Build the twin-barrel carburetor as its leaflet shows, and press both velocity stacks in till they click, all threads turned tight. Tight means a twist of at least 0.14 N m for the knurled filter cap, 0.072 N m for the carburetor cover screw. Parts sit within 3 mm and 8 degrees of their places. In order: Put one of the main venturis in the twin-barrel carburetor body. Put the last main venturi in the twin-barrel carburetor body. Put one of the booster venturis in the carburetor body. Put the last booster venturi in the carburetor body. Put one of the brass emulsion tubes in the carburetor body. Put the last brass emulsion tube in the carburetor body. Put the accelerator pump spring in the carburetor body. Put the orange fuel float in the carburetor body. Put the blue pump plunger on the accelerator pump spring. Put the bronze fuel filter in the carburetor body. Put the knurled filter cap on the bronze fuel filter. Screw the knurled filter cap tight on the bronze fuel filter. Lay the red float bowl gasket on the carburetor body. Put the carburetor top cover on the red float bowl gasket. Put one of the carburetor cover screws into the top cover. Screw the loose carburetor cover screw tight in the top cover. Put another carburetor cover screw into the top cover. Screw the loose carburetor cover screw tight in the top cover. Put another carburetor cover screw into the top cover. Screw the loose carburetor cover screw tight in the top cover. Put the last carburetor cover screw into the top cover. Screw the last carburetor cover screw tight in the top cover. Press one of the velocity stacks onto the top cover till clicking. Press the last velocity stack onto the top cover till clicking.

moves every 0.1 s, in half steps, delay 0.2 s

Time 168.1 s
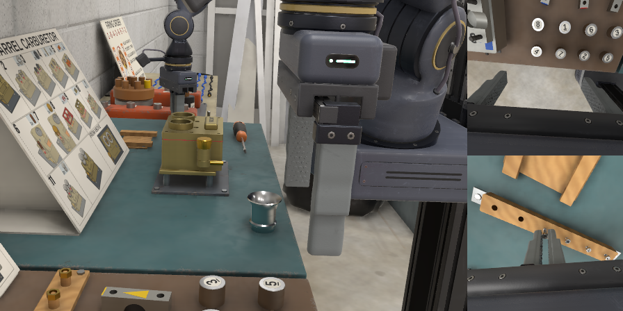C517 R469575554500600500445500584008e508449561 L516538334500600500497500600110e548436391

R503474466500466500500
R504472457500466500500
R505468448500466500500
R506468441499466498500
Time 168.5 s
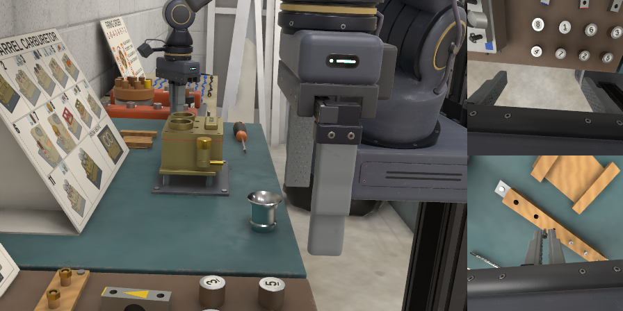C517 R469569547500600500426499568008e512445559 L516538334500600500497500600110e548436391

R504466438497464499500
R505464435498464501500
R507464434500466500500
R506464430500464500500
